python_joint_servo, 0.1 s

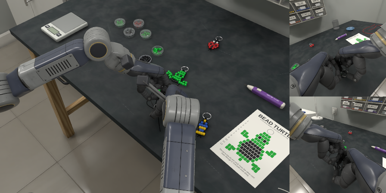R joints 21 34 -57 87 37 -60 33, 519 45 51, -13 48 -87, 97 26 -1, 10, tips 18 29 107, 17 64 109, 6 44 67, -10 41 60, -21 40 55. L joints 38 38 -62 91 45 -65 22, 534 58 65, -10 -41 -91, -97 25 0, 0, tips 17 -41 107, 19 -50 108, 7 -44 63, -10 -43 56, -22 -42 51. Torso joints 514. Camera 130 -332 711, 45 49 -75, 71 -70 -4
right.servo_j([0.368, 0.592, -0.988, 1.518, 0.649, -1.044, 0.574])
right.gripper.move(0.010)
right.move_thumb(0.018, 0.029, 0.107)
right.move_index(0.017, 0.064, 0.109)
right.move_middle(0.006, 0.044, 0.067)
right.move_ring(-0.010, 0.041, 0.060)
right.move_little(-0.021, 0.040, 0.055)
left.servo_j([0.667, 0.659, -1.084, 1.586, 0.793, -1.129, 0.391])
left.gripper.move(0.000)
left.move_thumb(0.017, -0.041, 0.107)
left.move_index(0.019, -0.050, 0.108)
left.move_middle(0.007, -0.044, 0.063)
left.move_ring(-0.010, -0.043, 0.056)
left.move_little(-0.022, -0.042, 0.051)
torso.move(0.514)

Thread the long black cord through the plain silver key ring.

right.servo_j([0.341, 0.589, -0.987, 1.468, 0.641, -0.995, 0.566])
right.gripper.move(0.000)
right.move_thumb(0.019, 0.032, 0.105)
right.move_index(0.018, 0.058, 0.106)
right.move_ring(-0.010, 0.042, 0.059)
right.move_little(-0.021, 0.040, 0.053)
left.servo_j([0.675, 0.645, -1.085, 1.542, 0.804, -1.098, 0.343])
left.move_thumb(0.018, -0.047, 0.103)
left.move_index(0.020, -0.045, 0.104)
left.move_middle(0.007, -0.045, 0.063)
